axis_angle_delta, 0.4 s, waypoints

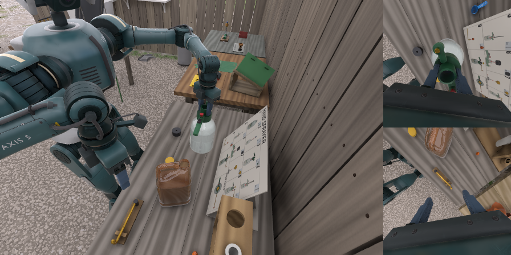R 359 -333 339, 0 1 -100, 86 -50 -1, 73. L 497 116 233, -1 -1 -100, 83 -55 0, 37. Base. Camera 594 -553 746, -16 72 -68, 97 25 3

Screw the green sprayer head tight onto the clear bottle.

right position: 0.0 0.0 0.0
left position: 0.0 0.1 0.0; rotation: 0.43 0.01 -0.90 0.2; gripper: 2.8
base: 0.0 0.0 0.0
